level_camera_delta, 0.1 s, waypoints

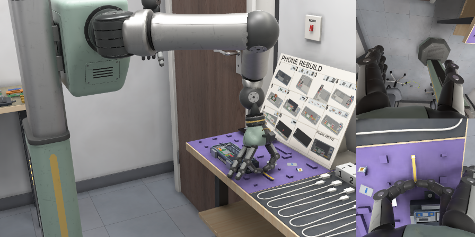R 233 624 1213, 12 95 -29, -92 -1 -39, 1, tips 0 -10 130, 23 101 131, 0 8 132, -23 103 129. L -112 377 1776, 0 100 0, 40 0 -92, 126, tips 0 76 145, 23 -74 147, 0 -74 147, -23 -74 147. Base. Camera 632, -2 34 94, 100 4 0

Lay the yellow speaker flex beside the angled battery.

R500497500499499500499t500500498i500499500m500498498r500498501 L500500500500500500500 B500500500
